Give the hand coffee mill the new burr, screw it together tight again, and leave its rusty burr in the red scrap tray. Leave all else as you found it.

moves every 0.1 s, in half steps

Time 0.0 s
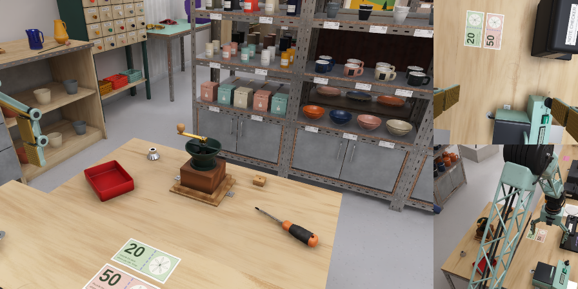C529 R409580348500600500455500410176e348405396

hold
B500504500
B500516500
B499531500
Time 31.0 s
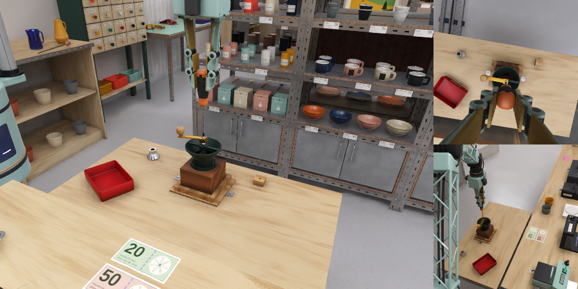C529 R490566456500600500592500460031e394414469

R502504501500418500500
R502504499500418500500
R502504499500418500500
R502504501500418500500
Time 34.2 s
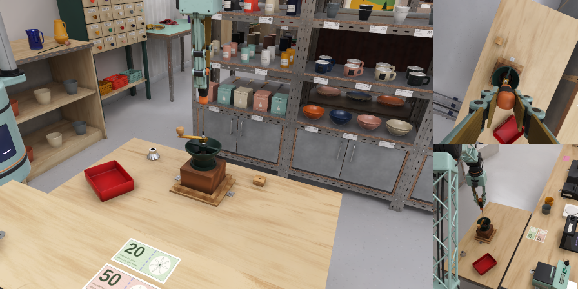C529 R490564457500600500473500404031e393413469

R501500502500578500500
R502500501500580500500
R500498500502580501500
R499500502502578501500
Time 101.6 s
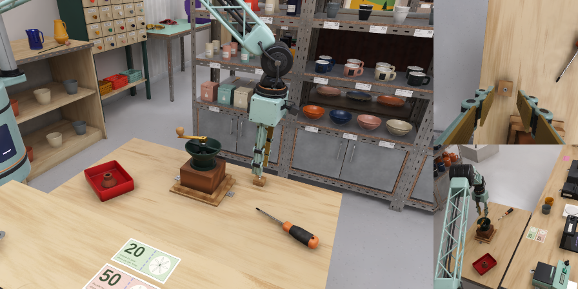C529 R537638462497600500457499410050e446481470

R502512501500500494500
hold
hold
R500514500
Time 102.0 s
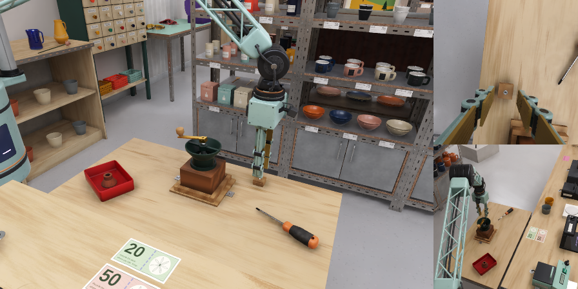C529 R538639462500600500457500410050e446481470

R500524500
R502526501
R502522501
R500514500
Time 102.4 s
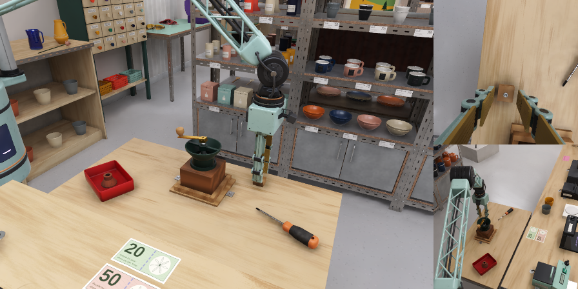C529 R538644462500600500457500410050e447484470

R500508500
hold
hold
R500500500500500500460
R500500500500500500460
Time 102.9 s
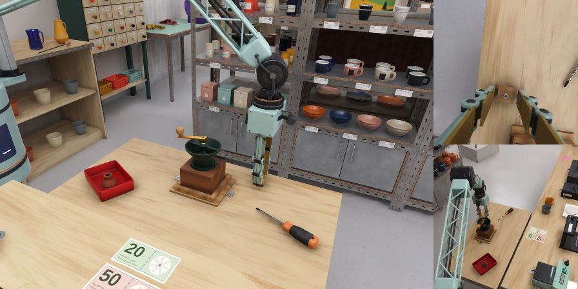C529 R538645462500600500457500410050e447485470

R500500500500500500460
R500500500500500500460
R500500500500500500472
hold
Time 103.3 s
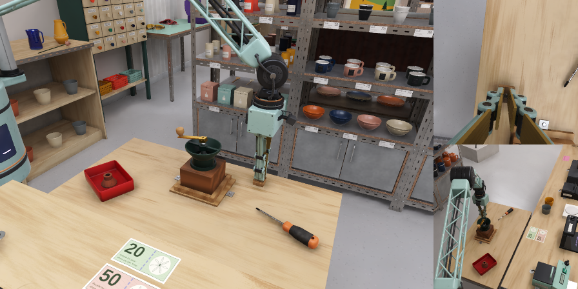C529 R538645462500600500457500410010e447485470

hold
hold
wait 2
R500490500
R498476499
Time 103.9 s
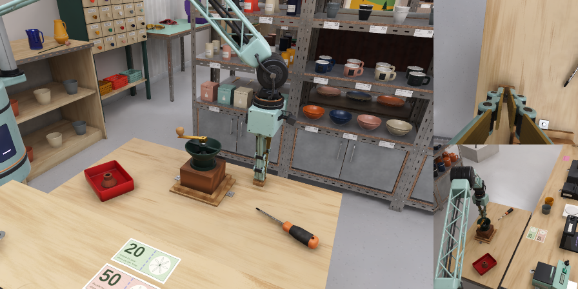C529 R538644462500600500457500410009e447484470

R488446499
R474424497
R452406493
R436402491
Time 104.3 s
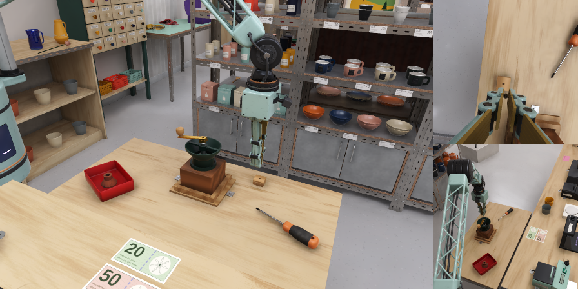C529 R532629461502600500457501410009e440469469

R423402492
R420404491
R418406490
R418404490
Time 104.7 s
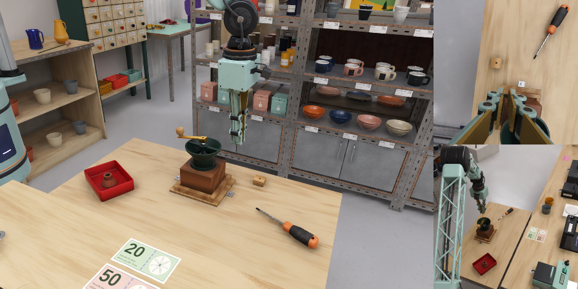C529 R515608459503600500457501410009e425445469

R418406490
R416416490
R418454490
R424494490
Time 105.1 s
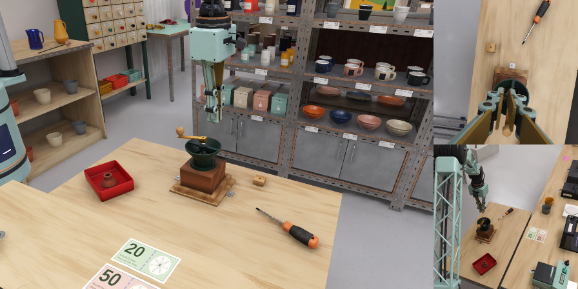C529 R496591457503600500457501410009e409426468

R456530494
R484542498
R500532500
hold
